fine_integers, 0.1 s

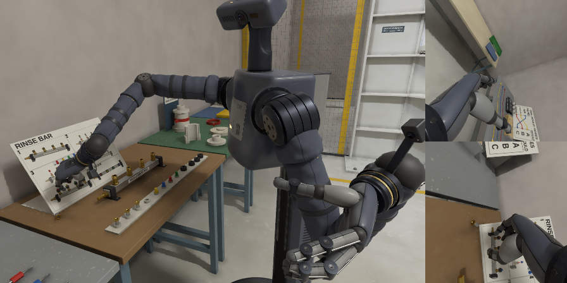R 683 -214 107, 11 -46 -88, 99 12 6, 20, tips 15 22 124, 15 72 126, 6 43 74, -10 40 66, -21 39 60. L 221 496 362, 95 -30 5, -29 -90 33, 96, tips 15 12 123, 21 -106 124, 4 -106 125, -13 -107 122, -28 -104 102. Base. Camera 385 766 575, -22 -92 -33, -97 25 -3
68266,-21436,10721,18067,20160,-3886,2049,1483,2217,12431,1498,7203,12589,617,4329,7400,-997,4036,6620,-2112,3876,5982,22119,49572,36200,18983,394,18925,9600,1501,1196,12309,2112,-10564,12424,400,-10618,12530,-1257,-10691,12154,-2816,-10436,10223,0,0,0

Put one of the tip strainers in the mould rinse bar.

69735,-20292,9988,16169,20556,-4364,2073,1475,2229,12431,1473,7215,12588,612,4393,7348,-1002,4044,6616,-2083,3867,5987,22119,49542,36214,18981,387,18927,9600,1501,1195,12310,2112,-10563,12425,400,-10616,12531,-1257,-10691,12154,-2816,-10435,10223,-2,0,-4
